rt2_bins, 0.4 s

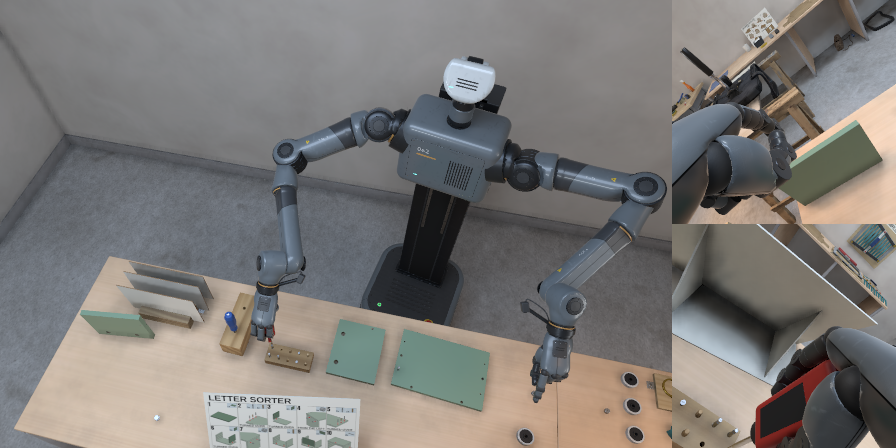R 686 -310 213, 5 -1 -100, 98 19 5, 34, tips 1 18 121, 25 64 124, 6 73 125, -14 67 121. L 561 420 342, 14 4 -99, -96 -26 -14, 0, tips 36 -77 95, 30 -110 121, 6 -40 65, -13 -38 59. Base. Camera 1145 111 1638, -51 -23 -83, -41 91 0

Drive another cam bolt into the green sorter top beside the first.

0 127 128 122 128 128 128 204 128 128 128 128 128 128 128 128 128 128 128 128 128 128 128 128 128 128 255 128 128 128 128 128 128 128 128 128 128 128 128 128 128 128
